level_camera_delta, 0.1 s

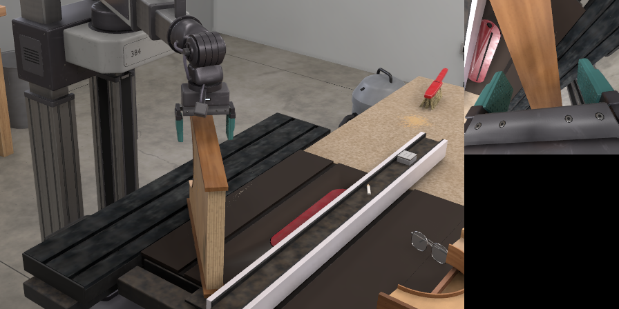R -42 670 1400, 0 100 -1, -99 0 -14, 94. Camera 955, 1 46 89, 100 -2 0

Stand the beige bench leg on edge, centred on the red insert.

R492500556501499500500
